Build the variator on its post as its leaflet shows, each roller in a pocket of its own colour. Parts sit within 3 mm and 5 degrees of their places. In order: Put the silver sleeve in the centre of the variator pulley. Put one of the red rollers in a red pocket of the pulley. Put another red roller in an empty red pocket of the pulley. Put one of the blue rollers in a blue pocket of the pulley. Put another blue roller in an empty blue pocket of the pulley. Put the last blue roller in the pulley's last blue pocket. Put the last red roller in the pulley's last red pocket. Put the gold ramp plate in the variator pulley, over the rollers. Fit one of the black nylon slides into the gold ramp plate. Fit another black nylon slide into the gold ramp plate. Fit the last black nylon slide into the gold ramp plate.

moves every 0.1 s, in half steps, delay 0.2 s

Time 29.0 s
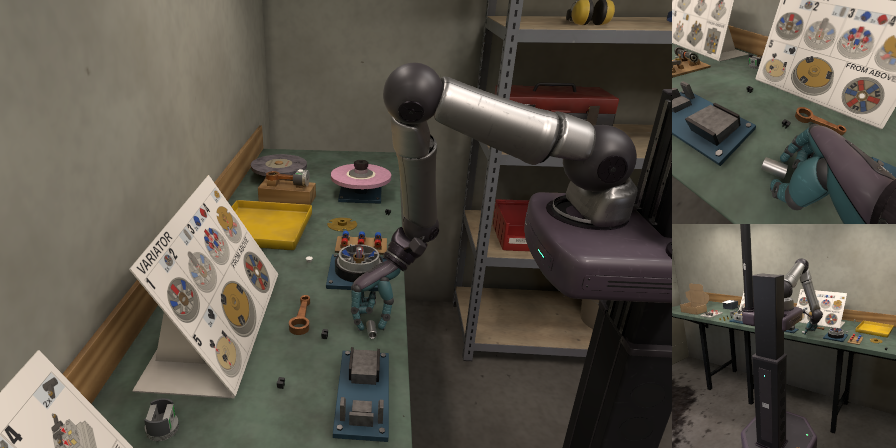C526 R518673480502590457400500496014t515526625i515567626m507543574r490540566l479539560e532549471

Rt500507498i501493498m500500499r500500499l500500499
Rt501511497i502490497m500500497r500500497l500500497
Rt501511497i502490497l501500497
Rt500506499i501495499m500500497r500500497
Rt500504499i500497499m500500497r500500497l501501498
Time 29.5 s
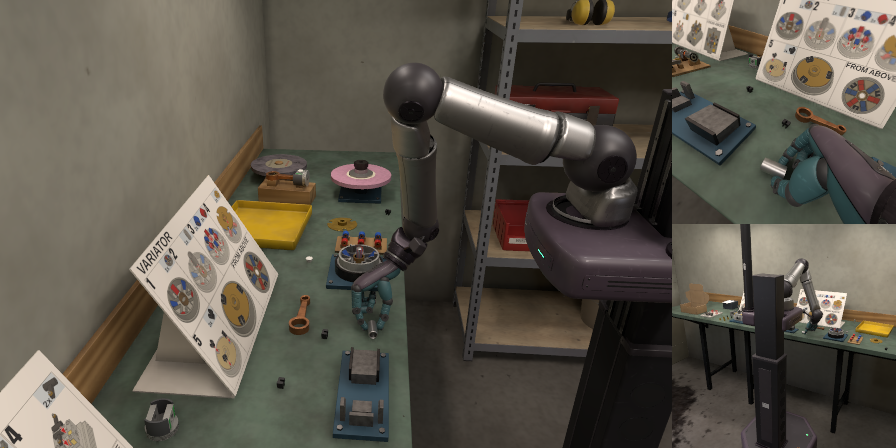C526 R518673480502590457400500496007t516530624i516560625m507544572r490540564l479539557e532549471

Ri500496499m500500497l500500498
R503498499502500501500m500500497r500501497l500500498
R503494497504500501500l500500498
R502490494508500501500
R501486492513500500500
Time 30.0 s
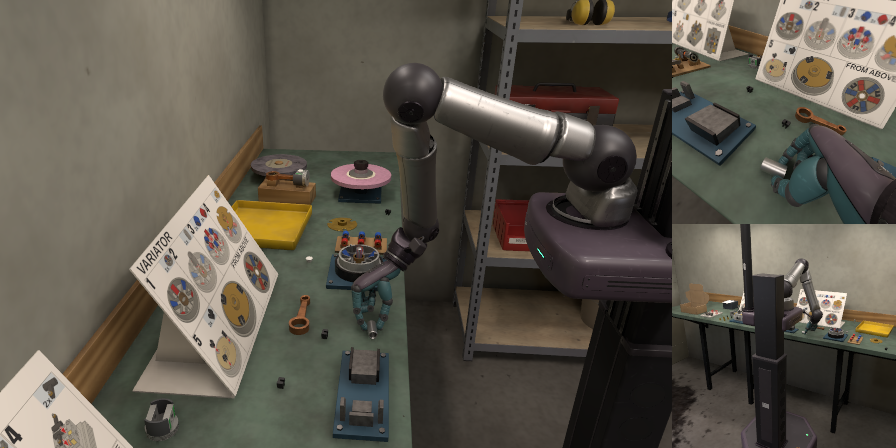C526 R518673480501591458400500496007t515530624i515561625m507544568r490541560l479540554e532549471

R502484488519500500500
R503482486523500502500
R504482482527500501500
R504482478529500502500
R503484473532500500500
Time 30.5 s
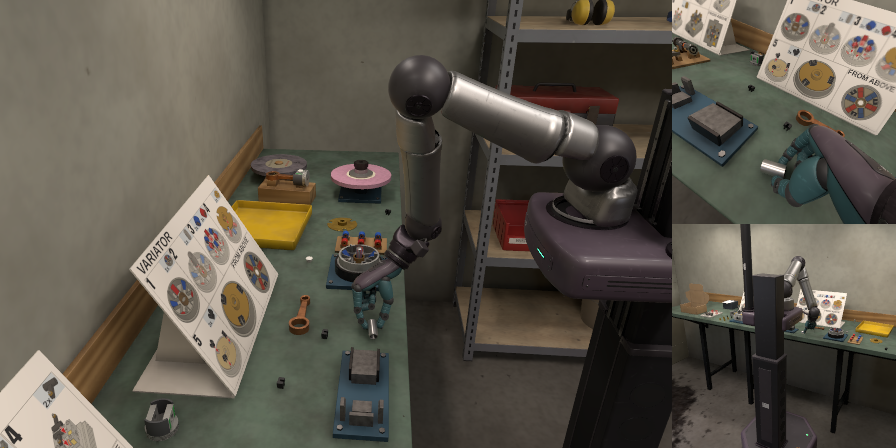C526 R518671478501595468400500496007t515530624i515561625m507544567r490541560l478540554e535543461

R504486472534500501500
R504488472535500502500e540484393
R504492472535500502500e543492388
R503494473535500502500e549500386
R504496476535500502500
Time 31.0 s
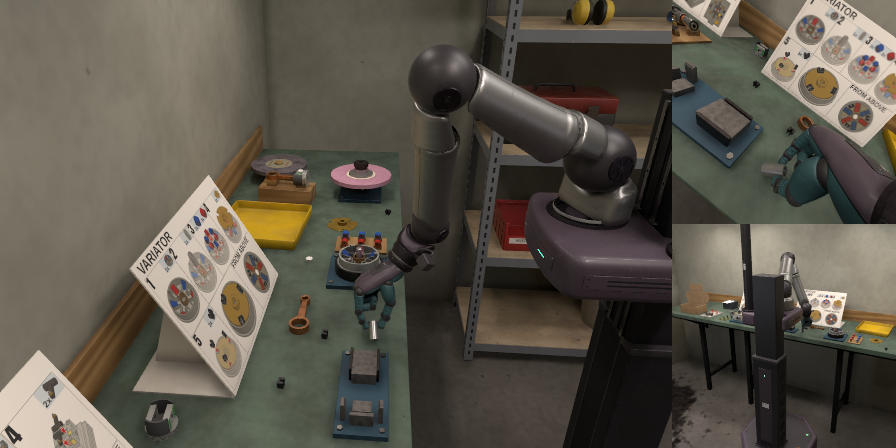C526 R519668473500600491400500496007t515530624i515561625m507544567r490541560l478540554e542539442

R503500480534500501500
R503502484527500501500
R503502491519500500500
R501502496510500501500
R502502501
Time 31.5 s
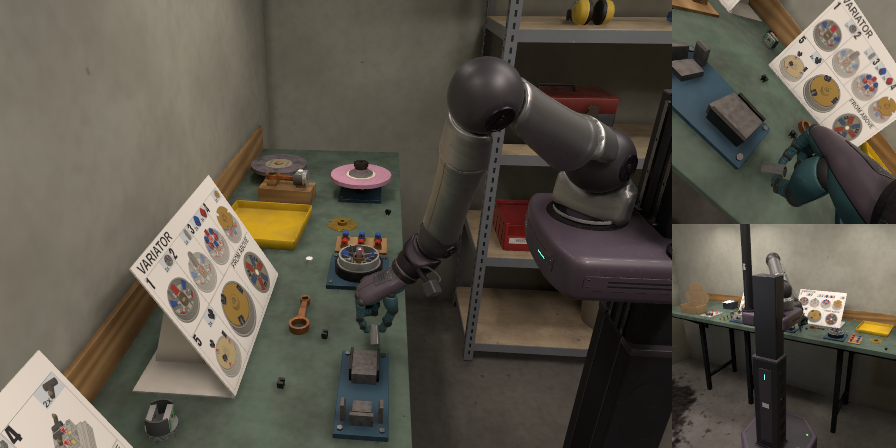C526 R519668469500599514400500496007t515530624i515561625m507544567r490541560l478540554e551541422

R502502501
hold
hold
hold
hold
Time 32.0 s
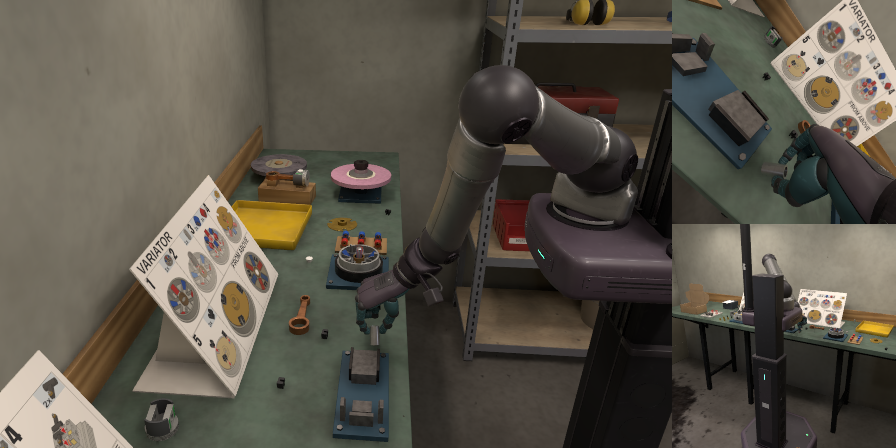C526 R519668469499598517400500496007t515530624i515561625m507544567r490541560l478540554e552542420

R502498501504500499500
R502494501510500501500
R503494499521500501500
R503496497531500502500
R503498492539500503500
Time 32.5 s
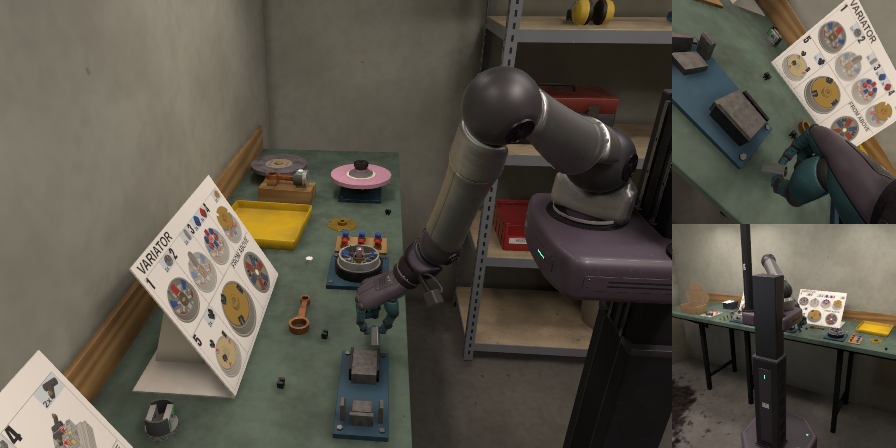C526 R519668469499598521400500496007t515530624i515561625m507544567r490541559l478540554e555543416

R503500492543500504500
R503502492545500503500t501505499
R502504494545500503500t501506499i501494498m500500499r500501499l500501500
R502504494543500504500t501505499i501495498
R502504494539500505500
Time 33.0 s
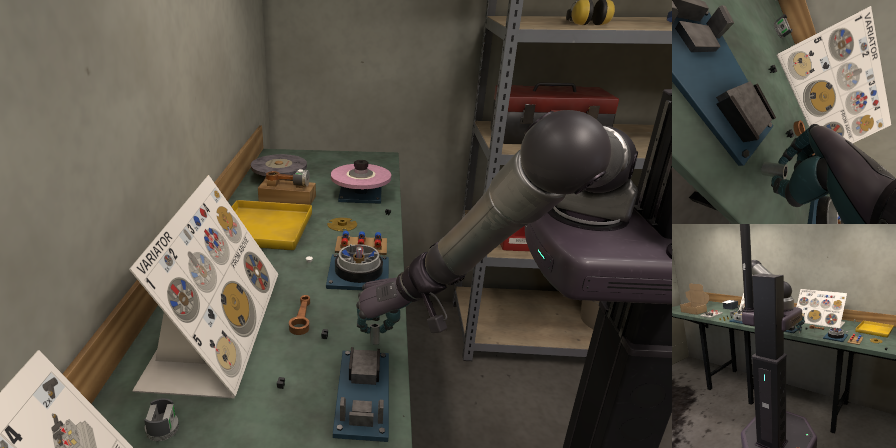C526 R519668469498588547400499496007t515530624i515561625m507544567r490541559l478540554e575557394

R502504494527500503500t500504499i500496499
R501506498
Rr500500501
hold
hold
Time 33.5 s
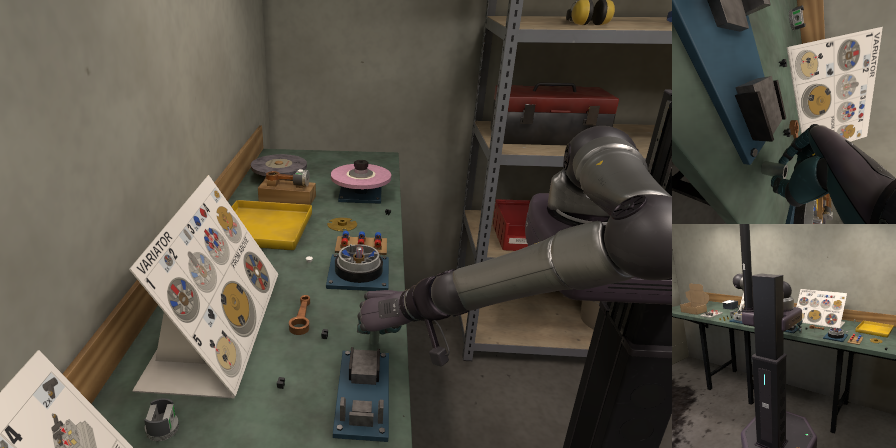C526 R519669468496576565400498496007t516530624i515561625m507544566r490542559l478541553e592573385

hold
Rt500502500i500498500
Rt501500500i500499500
Rt500498500i500502500
Rt500496500i500504500
Rt500493500i500509500m500500502r500499501l500499501
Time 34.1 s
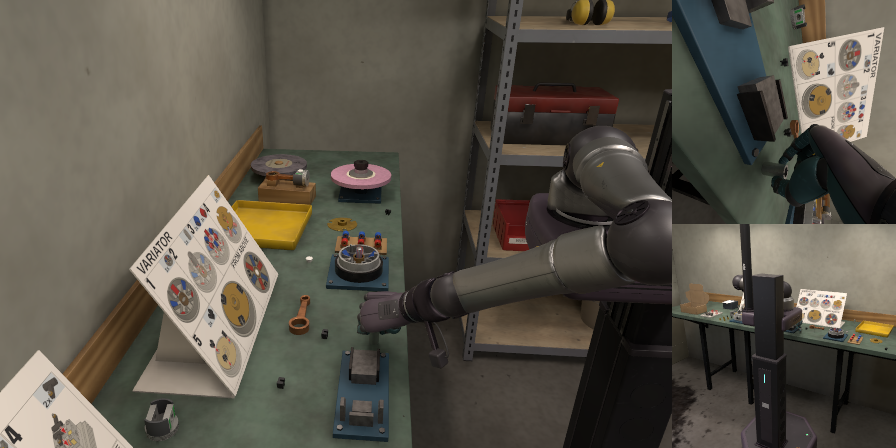C526 R519669468496576565400498496008t515530624i515562626m507544566r490542560l478541554e592573385

Rm500499503r500498503l501498503
Rt500497500m500498504r500498503l500499504
Rt500499500m499500505r500499503l501499504
Rm499501504r500500502l500500502
Rm499501503r500500502l500500502
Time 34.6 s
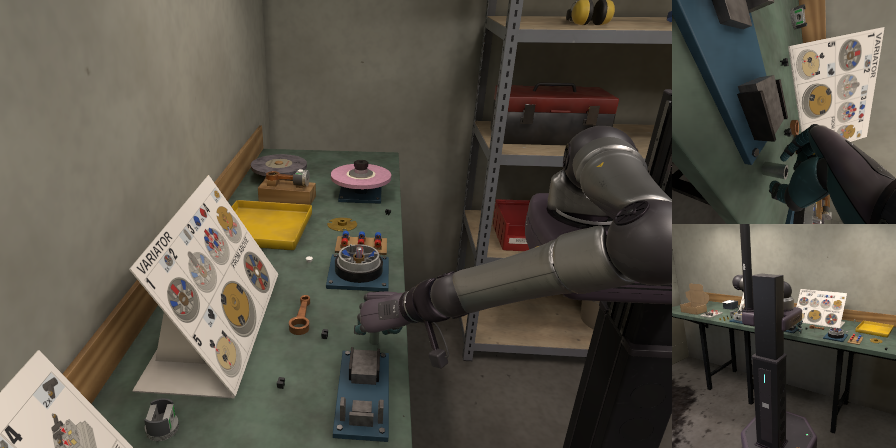C526 R519669468496576565400498496019t515523624i515571626m507542570r490540563l478539557e592573385

Rr500500502l500500501
hold
R502490501
R502472501497504501500m500501501
R501464503494512500500
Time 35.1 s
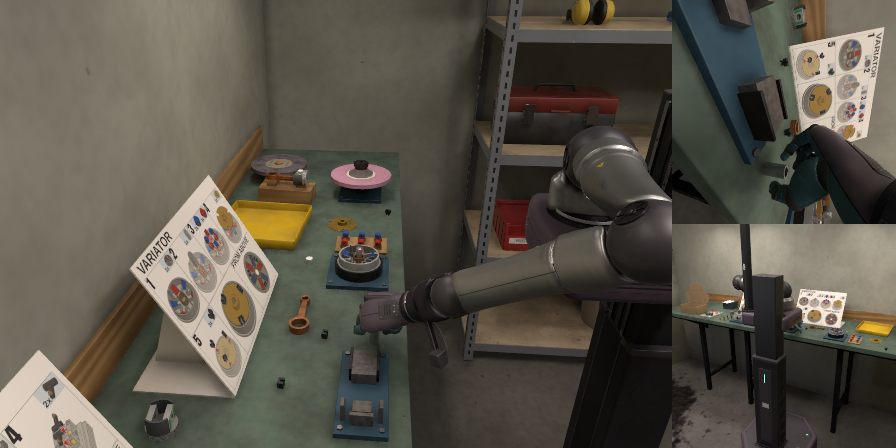C526 R519669468496576565400498496020t515523624i515571626m506543573r490540565l478539559e592573385

R501470504487524500500
R500480506483534500500
R498486506480540502500
R498488506480542503500
R499490504480544503500
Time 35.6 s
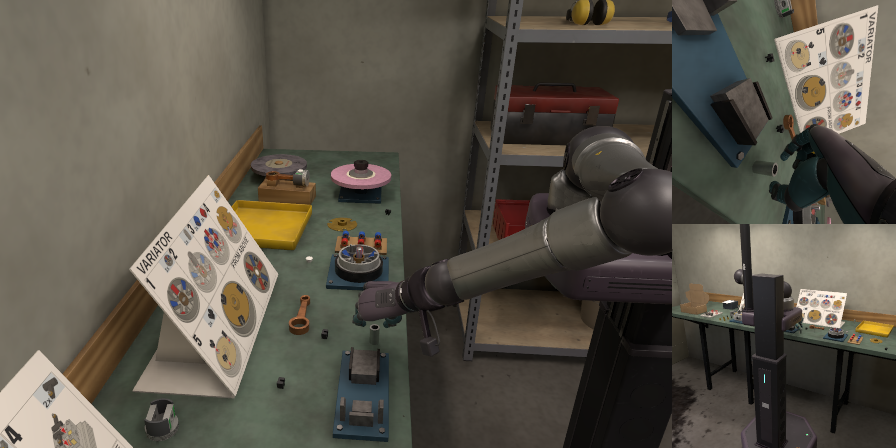C526 R519664469506581558401498513020t515523624i515571626m506544574r490540565l478539559e587563388

R501490504479544505500
R500490506479544505500
R500490506480544508500
R502490507480544508500
R502490505481544510500
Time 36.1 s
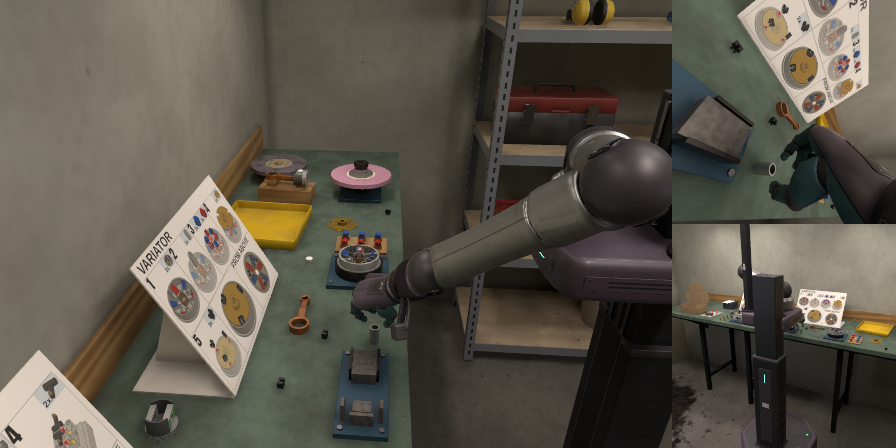C526 R519662469519589541410499543020t515523624i515571626m506544574r490540565l478539559e582556392

R502490505481542512500
R504490506483542513500
R504490506485544514500
R504492506485544514500
R506492506486544516500
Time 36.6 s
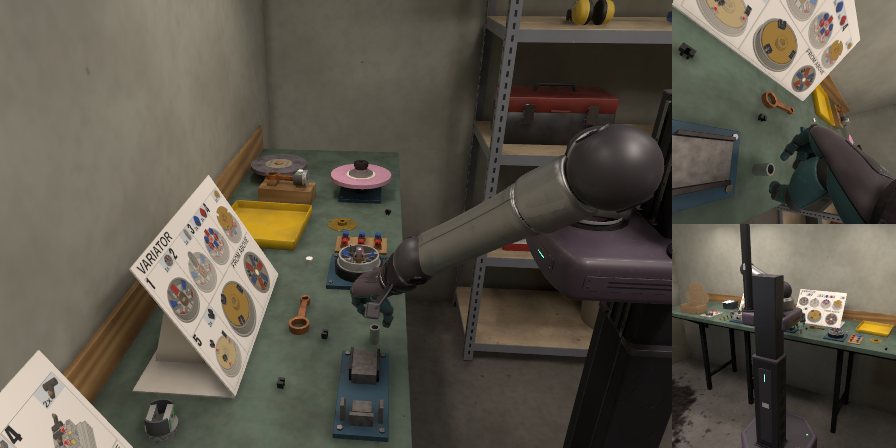C526 R519661469521595523428499569020t515523624i515571626m506544574r490540565l478539559e579553394

R506492506486544516500
R507492505488544517500
R507492505490544518500
R507490505491542518500
R507492505491542518500
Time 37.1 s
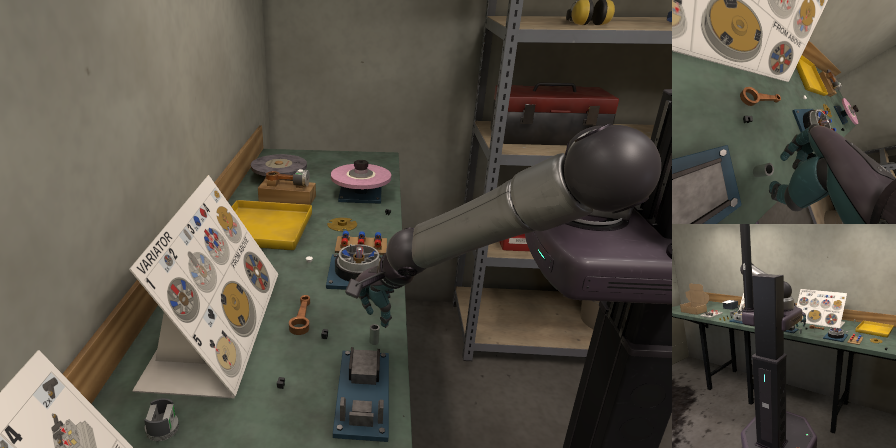C526 R520659469514599508453500588020t515523624i515571626m506544574r490540565l478539559e579554393

R507492505493542519500
R507494505494538517500
R506494502495530515500
R506494502497520509500
hold
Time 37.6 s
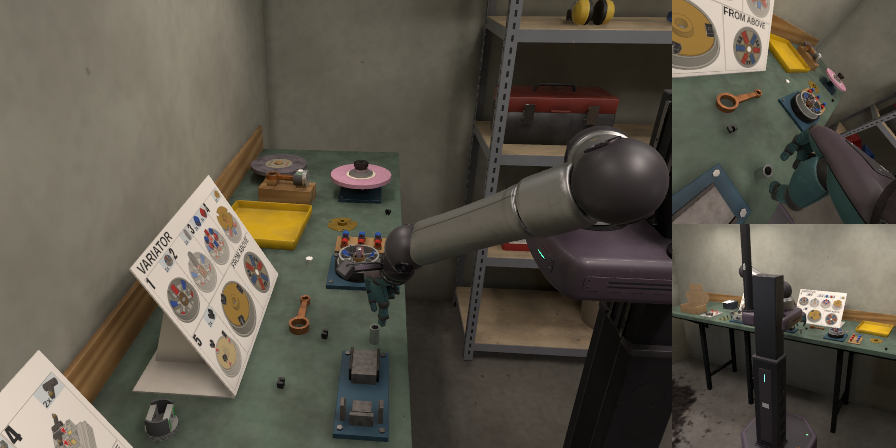C526 R520658469502600500480500598020t515523624i515571626m506544574r490540565l478539559e581557392

R503498503
R501500503499502502500
hold
hold
hold
